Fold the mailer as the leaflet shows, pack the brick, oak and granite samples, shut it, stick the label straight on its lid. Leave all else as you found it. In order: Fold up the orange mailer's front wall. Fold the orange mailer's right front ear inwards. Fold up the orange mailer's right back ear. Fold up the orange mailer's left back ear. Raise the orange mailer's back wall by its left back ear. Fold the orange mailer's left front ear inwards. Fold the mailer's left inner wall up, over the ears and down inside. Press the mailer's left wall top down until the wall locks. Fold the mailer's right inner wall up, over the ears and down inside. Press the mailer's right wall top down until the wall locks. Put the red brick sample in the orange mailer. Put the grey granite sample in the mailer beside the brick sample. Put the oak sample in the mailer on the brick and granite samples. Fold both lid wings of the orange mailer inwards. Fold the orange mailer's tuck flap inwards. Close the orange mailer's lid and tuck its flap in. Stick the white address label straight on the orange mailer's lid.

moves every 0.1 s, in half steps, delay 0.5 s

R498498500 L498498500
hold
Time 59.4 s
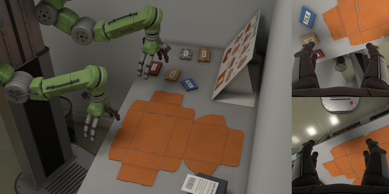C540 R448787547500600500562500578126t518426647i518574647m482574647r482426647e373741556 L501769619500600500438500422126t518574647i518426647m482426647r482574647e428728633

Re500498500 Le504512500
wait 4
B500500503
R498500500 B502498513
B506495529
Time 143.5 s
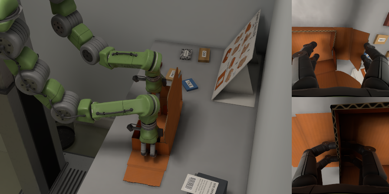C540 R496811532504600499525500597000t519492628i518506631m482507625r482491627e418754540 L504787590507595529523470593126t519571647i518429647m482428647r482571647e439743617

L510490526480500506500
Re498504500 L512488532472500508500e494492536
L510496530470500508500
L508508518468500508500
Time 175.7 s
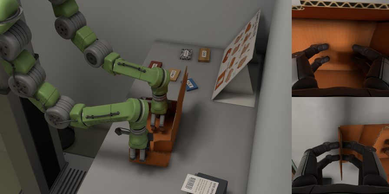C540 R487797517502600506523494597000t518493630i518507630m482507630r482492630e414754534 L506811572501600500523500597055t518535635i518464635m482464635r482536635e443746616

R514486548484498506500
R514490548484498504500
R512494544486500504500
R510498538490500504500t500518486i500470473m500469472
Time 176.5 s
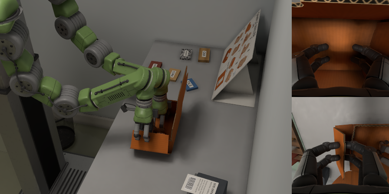C540 R490787530495597476522524594000t518492629i518508631m482508632r482492630e420750543 L506811572501600500523500597055t519535635i518464635m482465635r482536636e443746616

Ri500500499m500500499r500501500
R502504502t500499500i500501499m500501499r500499500
Rt500498499i500501498m500501498
Rt500495499i500504498m500504498r500496500 Lt499501502m500499500r500499501
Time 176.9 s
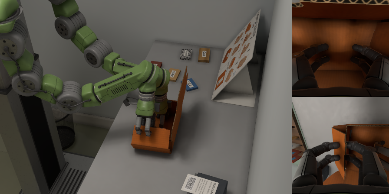C540 R491786534493595470522531592000t518492629i518508632m482508632r482492630e422748547 L506811572501600500523500597055t519535635i518464635m482465636r482535636e443746616

Rt500489501i500511498m500512498r500490500
Ri500512499r500487500
Rt500494501i500508499m500508499r500490500 Lt500502502i500496503
Ri500503500m500503500r500497500
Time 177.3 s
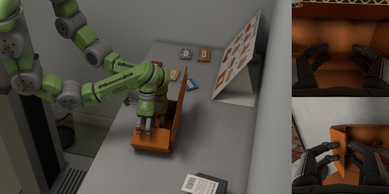C540 R491787535493595471522530593004t518490630i518510633m482510633r482490630e422747547 L506811572501600499523500597055t519535635i518464635m482464636r482535635e443746616

hold
Lr500500501
hold
Rm500499500
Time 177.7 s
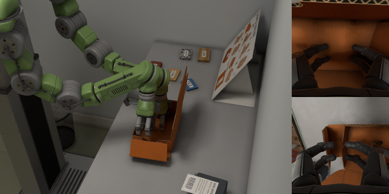C540 R491787535493596471522529593024t518480631i518520631m482520631r482479630e422747547 L506811572501600500523500597055t518535635i518464635m482464635r482535635e443746616

hold
hold
Rt500498500i500501500m500502500r500499500
Rt500493500i500507500m500507500r500493500 Lt500502501
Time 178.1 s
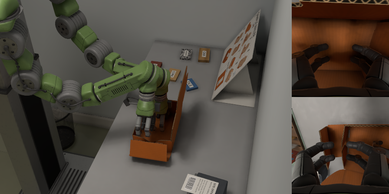C540 R491787535493596471522529593027t518479631i518522631m482522631r482478630e422747547 L506811572500600499523500597055t518535635i518464635m482464635r482535635e443746616

Rt500488502i500512503m500513503r500488503
Rt500487507i500516510m500516510r500484510
Rt500483515i500518515m500518515r500482515
Rt500484513i500515511m500515511r500486511 Lt500502502r500500502
Rt500484507i500517506m500517506r500483506
Rt500484502i500517502m500517502r500483502 Lm500499501
Rt500481500i500519500m500519500r500481501
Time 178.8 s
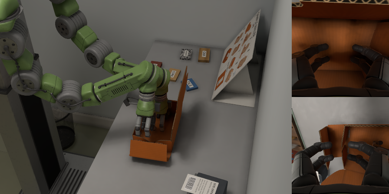C540 R491787535493596471522529593044t518470632i518530633m482530633r482470632e422747547 L506811572500600499523501597055t518535635i518464635m482464635r482536635e443746616

Rt500483500i500518500m500518500r500481500
Rt500486500i500513500m500513500
Rt500493500m500507500
Rt500496500
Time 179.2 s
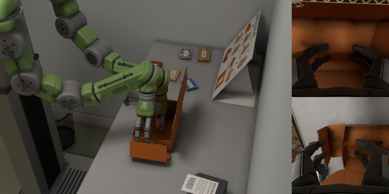C540 R491787535493596471522529593081t519452647i518549646m482549646r482452646e422747547 L506811572500600499523501597055t518535635i518464635m482464635r482536635e443746616

Rt500499500
hold
R500498492506500500500 Lt500501502
R500494482512500498500
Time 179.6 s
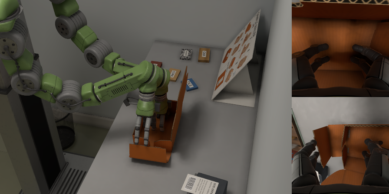C540 R491787535493596471522529593126t519429647i518572647m482572647r482428646e422747547 L506811572501600499523501597055t518535635i518464635m482464636r482536635e443746616

R498492472522500494500
R498492468530500492500
R498498474532500492500
R498510482532500494500
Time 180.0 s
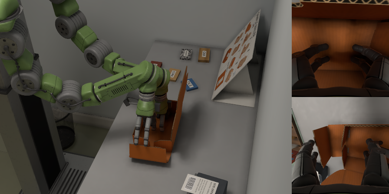C540 R491787535493596472522529593126t519426647i518574647m482574647r482426646e421747546 L506811572501600499523501597055t518535635i518464635m482464636r482536635e443746616

R500518490532500494500
R502522496532500492500 Lm500499500r500501502
R502524496534500490500
R500526494536500490500
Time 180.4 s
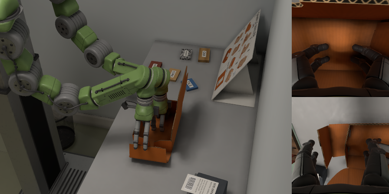C540 R491785531497599486523514596126t519426647i518574647m482574647r482426646e420747542 L506811572501600499523501597055t518535635i518464635m482464636r482536635e443746616

R500528492538500490500
R498530492538500492500
R500526494538500492500
R500522500536502490500 Lt501501501i500495502
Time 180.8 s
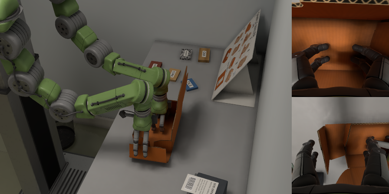C540 R491788529502599510523490597126t519426647i518574647m482574647r482426646e418750537 L506811572501600499523501597055t518535635i518464635m482464636r482536635e443746616

R504514512526502492500
R506506524516500496500
R508490526508500498500 Lt500501502
R506476522504500498500 Li500494503m500500501
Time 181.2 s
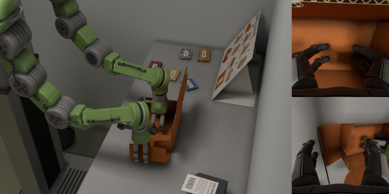C540 R490794528508592537521462590126t519426647i518574647m482574647r482426646e415753531 L506811572501600499523500597055t518535635i518464635m482464636r482536635e443746616

R506468522
R506466524504500500500
R508468528t500502500
R510470530504500500500i500498500m500498500r500501501
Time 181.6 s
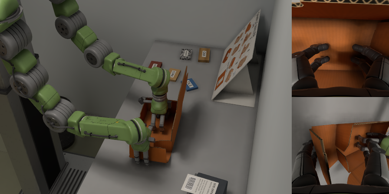C540 R491797531513583555519444580126t519426647i518574647m482574647r482426646e414754529 L506811572501600499523500597055t519535635i518464635m482464635r482536635e443746616

R510474532t500508502i500490503m500489503r500512504
R510480530504500500500i500489503m500489503r500514504
R508486526t500509503i500489503m500489503r500514504
R506494520t500507502i500491502m500491502r500512502 Lt499501501i500494503
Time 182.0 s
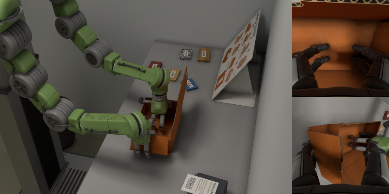C540 R492790536514581557519441579126t519425646i518574647m482574647r482426646e415754530 L506811572501600499523500597055t519535635i518464635m482464636r482536635e443746616

Rt500502500i500498500m500498500r500506501
R502504502t500501499 L494528504500500502500
R500506496t500501499i500500499m500500499r500504500 Lt500501502r500501503
R500508494t500503500i500498499m500498499r500506500
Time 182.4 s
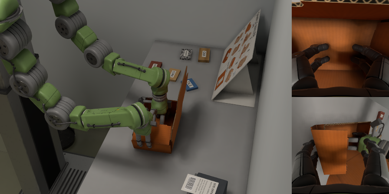C540 R494785542514580559519440578120t519431648i518566649m482566649r482431648e415753531 L506811572501600499523500597055t519535635i518464635m482464636r482536635e443746616

R500508494t500503500i500497499m500497499r500506500 Li500493503
R500508494t500504500i500496499m500497499r500506500
R500508492t500504500m500497500r500506500
R500508492t500504499i500497499m500496499r500506499
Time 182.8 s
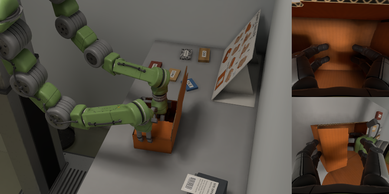C540 R494784545514580559519439577109t519435649i518560650m482560650r482436649e416753532 L506811572501600499523500597055t518535635i518465635m482464636r482536635e443746616

R500506494t500504499i500496499m500496499r500505499 Lt500502501
R500506494t500504499i500496499m500496499r500505499 Lr500501502
R500508494t500505500i500495500m500495500r500507500e498508498
R502510494t500505500i500495500m500495500r500508500e498510498 Lm500501500
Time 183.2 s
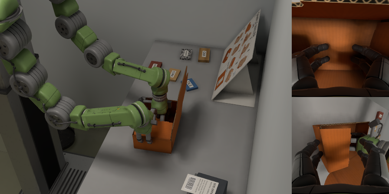C540 R494785543514580559519439577101t519439648i518557649m482557649r482442649e415753532 L506811572501600500523500597055t518535635i518464635m482464636r482536636e443746616

R502516496t500505500i500494500m500494500r500508500 Lm500500499
R502516498t500505499i500494499m500494499r500507499 Lm500500499
R502512500t500505499i500494499m500494499r500507499 Lm500499500
Rt500506500i500494499m500494499r500507500 Lm500500501
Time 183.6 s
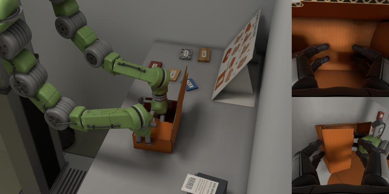C540 R493787542514580559519439577091t519445648i518552648m482552648r482446648e415754531 L506811572501600500523500597055t518535635i518464635m482464636r482536636e443746616

Rt500506500i500494499m500493499r500508500
Rt500506499i500494499m500494499r500508499
Rt500506499i500494499m500494499r500509499 Lt500502502
hold
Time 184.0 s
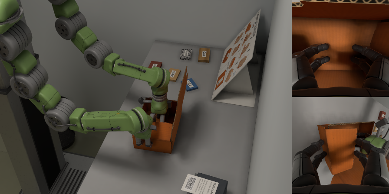C540 R493789540514579559519439577076t519452647i518545648m482545648r482454647e415755531 L506811572501600500523500597055t518535635i518464635m482464635r482536635e443747616

Rr500506498 Li500493504
R502500502498500500500t500503499 Lt500503502
R502506508492500502500
R502512514482502504500i500499499m500499499
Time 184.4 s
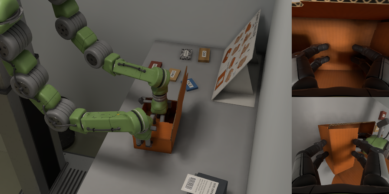C540 R493790540514580559519439577064t519458647i518539646m482538646r482459647e415755531 L506811572501600499523500597055t518535635i518464635m482464635r482536635e443747616

R504514516478500506500 Li500492503
R504518516476500506500
R504522516472500508500 L494528504
R504526518468500510500 Li500491503
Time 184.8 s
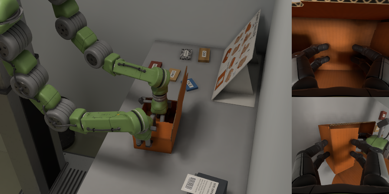C540 R493790540514580559519440578058t519461646i518535646m482535646r482462645e415755531 L506811572501600500523500597055t518535635i518465635m482464636r482536635e443747616

R504526516466500510500
R502528514466498510500
R502530512464498510500t500503500i500499500m500499500r500506500
R502532508466500510500t500504500i500497500m500498500r500507500 Lt501502501
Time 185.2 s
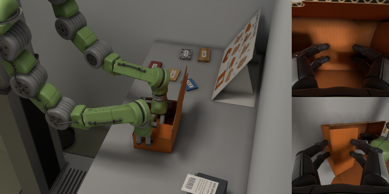C540 R494792541512588545521453586056t519462645i518534645m482534645r482463644e415755534 L506811572501600500523500597055t518535635i518465635m482465636r482536636e443747616

R502528504472500508500t500505499i500496499m500496499r500509499 Li500490503r500500502
R500524502482500504500t500506499i500495499m500495499r500510499
R500520500492500502500t500506498i500495498m500495498r500510498
R498516496t500506498i500496498m500495498r500511497
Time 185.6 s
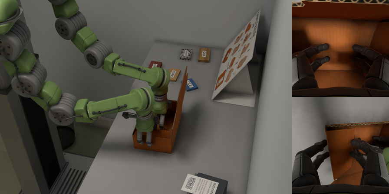C540 R494797543506597522523478595057t519461645i518534645m482534645r482462644e417755539 L506811572501600500523500597055t518535635i518465635m482465636r482536636e443747616

R498512494t500506498i500496498m500496498r500511497
R498508494t500506498i500495498m500495498r500510497 Lt500502501
R500506496t500505498i500494497m500494497r500509498
Rt500504498i500494497m500493497r500509498 Lt499502502
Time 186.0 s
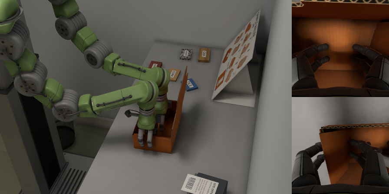C540 R494802542501600501524499597051t519464645i518530644m482530644r482464644e418754543 L506811572501600499523500597055t519535635i518465635m482464636r482536635e443747616

Rt500504498i500494497m500494497r500509497 Li500490503
Rt500505498m500495498r500510497 Lm500500499
Rt500505497i500496498r500510496
Rt500506496i500494491m500494491r500513489
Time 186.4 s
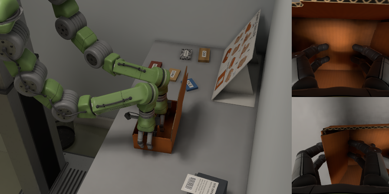C540 R493804541500600500524500597040t519470643i518526642m482526642r482471641e418755543 L506811572501600499523501597055t519535635i518464635m482464636r482536635e443747616

Rt500511489i500489483m500489482r500518482 Lm500500501
Rt500512484m500490484
R502498502498500496500i500495492m500494491
R502496500496500490500i500497498m500497498r500515490
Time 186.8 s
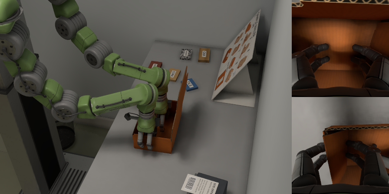C540 R493804540500600500524500597032t518472641i518520639m482520639r482473640e418755542 L506811572501600499523500597055t518535635i518464635m482464636r482536635e443747616

R502498500494498484500t500506494i500499500m500499500r500512493
R500502500494498476500t500503498i500500501m500501501r500508495
R500506500492500470500t500501500i500502502m500502502r500506497
R500512500490500470500t500500501m500503502r500505497 Lt500502501
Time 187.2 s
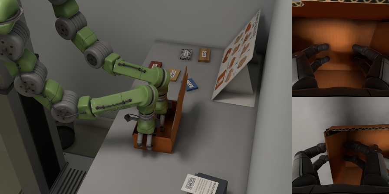C540 R493806540500600500524500597022t519476634i518514626m482514626r482476632e417755542 L506811572501600500523500597055t518535635i518464635m482464635r482536636e443747616

R500514500492500472500i500501501m500502501r500504497
R500516500494500476500t500500501m500502500r500503498
R500514498494500484500r500502499
R498510496496498490500 Li500492503
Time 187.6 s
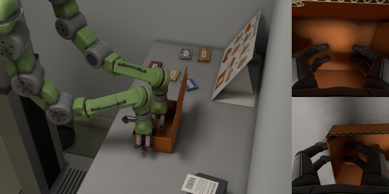C540 R493806539511599498524500597021t519479627i518516625m482515626r482479630e411758543 L506811572501600500523500597056t518535635i518464635m482464636r482536636e443747616

Rm500501500 Lr500501502
Rt500499500i500498500r500502499
Rt500506499i500491499m500494500r500509498 Lt500503502
hold
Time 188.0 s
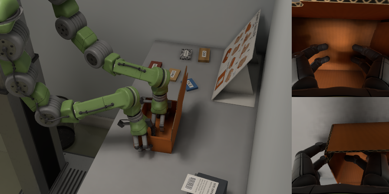C540 R494807539531595493524500597026t519478628i518520627m482517627r482479628e399761543 L506811572501600499523500597056t518535635i518463635m482464636r482536635e443747616

Li500493504
Rm500496499
L494524504t500499499i500500498m500503496r500498497
Ri500493497 L494508502t500495496i500504496m500505495r500495496
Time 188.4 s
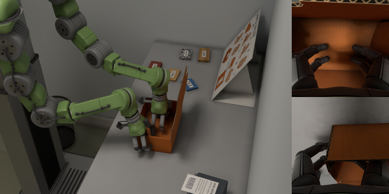C540 R494808538535593492524500597027t519478629i518521627m482519627r482480628e396762543 L506811572501600499523501597056t518535635i518463635m482464636r482536635e443747616

L494488500i500506496r500495496
L498460498i500506497m500504498r500495497
Rr500505499 L498440496t500499499i500505499m500504500r500496499
L498438496i500504499m500505499r500496499
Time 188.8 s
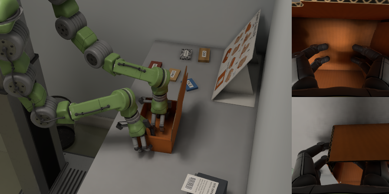C540 R493808538535593492524500597022t519481629i518519629m482516628r482482628e396762543 L506811572501600499523500597056t518535635i518464636m482464636r482536635e443747616

Rt500501500m500496498 L500440496t500498500i500505500m500505500r500495500
L500442494i500505500m500505500r500495500
L502442488t500494500i500505500m500505500r500495500
L504452474496500502500i500505500m500505500r500495500
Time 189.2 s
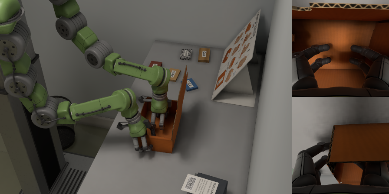C540 R494808538535593492524500597020t519482628i518518628m482515628r482483628e396762543 L506808572500600500523500597046t518531631i518469631m482469631r482531631e443747616

L506464460494500500500t500496500i500505500m500505500r500495500
L506478450492502500500t500497500i500505500m500505500r500495500
L506488444492502500500t500496500i500505500m500505500r500495500
L508494442492500500500t500496500i500505500m500505500r500495500
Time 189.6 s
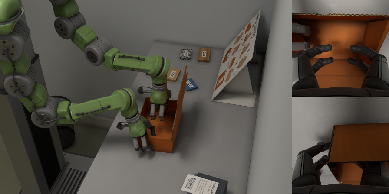C540 R494808538535593491524500597020t519482628i518518628m482515628r482483628e396762543 L506795571500600499523501597039t518529631i518474631m482475631r482525631e443742615

L508494442490500500500t500496500i500505500m500505500r500495500
L506494444490502500500t500496500i500505500m500505500r500495500
Ri500494497 L504498444490502500500t500495500i500505500m500505500r500495500
L502506446492502498500t500495500i500505500m500505500r500495500
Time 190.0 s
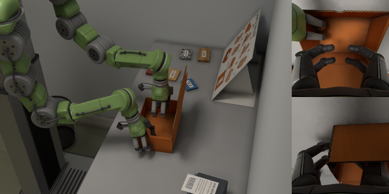C540 R494808538535593491524500597020t519482628i518518628m482515628r482483628e396762543 L507786562500600495523504597028t518524631i518480631m482481631r482520631e447738611

L500512452494500498500t500495500i500505500m500505500r500495500
L496514466t500495500i500505500m500505500r500495500
L494514482t500495500i500505500m500505500r500495500
Rt500501501r500504500 L496508494t500495500i500505500r500496500
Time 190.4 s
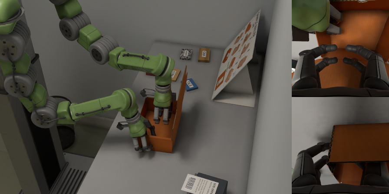C540 R494808538535593491524500597019t519482628i518518628m482515628r482483628e396762543 L509785550499599490524510597017t518519631i518486631m482487631r482514631e451734605

Lt500495500
Lt500495499
Rm500496497r500504499 Lt500497498i500505497m500506497r500494497
hold
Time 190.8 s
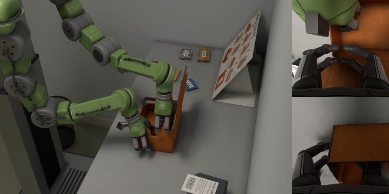C540 R494808538535593491524500597019t519482628i518518628m482515628r482483628e396762543 L510788539500599486525514596005t518512631i518491631m482493631r482508631e453732600

hold
Lm500505497
L500498502i500504498r500495497
Lt500498498m500504497
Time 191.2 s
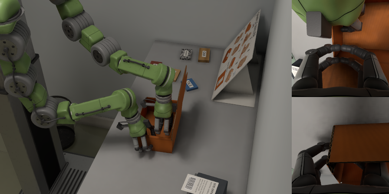C540 R494808538535593491524500597019t519482629i518517628m482515628r482483628e396762543 L509789538500599486524514596000t518507631i518495631m482494632r482506632e453733600

Rm500497498
Lr500496497
Rt500502499 Lt500498499i500503498
L498506500t500499499
L500516496500498500500m500503498
L500524494500496500500r500497498
L500526498
L500524502
Rt500501500i500494497 L498524504
L498530506500500500500i500501499
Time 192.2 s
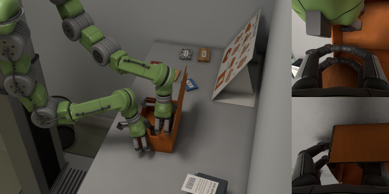C540 R494808538535593491524500597019t519482629i518517628m482515627r482483628e396762543 L510789538500599486524514596000t518508631i518495631m482494631r482506631e453733600

Rm500497499 L498540506r500497498
L498548506m500502499
Rt500502499i500497498m500500501 L498554508t500499499
Rt500506498i500495499m500496500r500509497 L498558510
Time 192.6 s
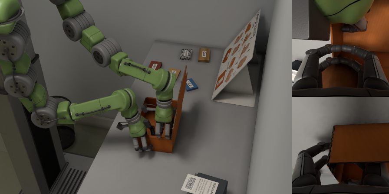C540 R494808538535593491524500597019t519482629i518517628m482515627r482483628e396762543 L510794537500599485523514596000t518508631i518496630m482494631r482506631e453733599

Ri500496500r500509497 L498560510i500501502r500498498
Rt500505499i500496501 L498558510m500501501
Ri500495500r500509497 Li500500503
L496558508r500497499
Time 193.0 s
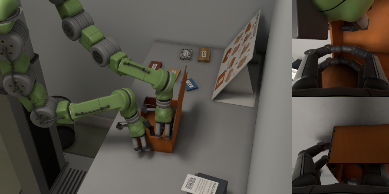C540 R493808538535593491524500597015t519482630i518513626m482512626r482483629e396762543 L510795537501598482524517596000t518508630i518496627m482494629r482507630e454734599

Lt500499501
Rr500509496 L496546508
L496526508
L496504506t500499500
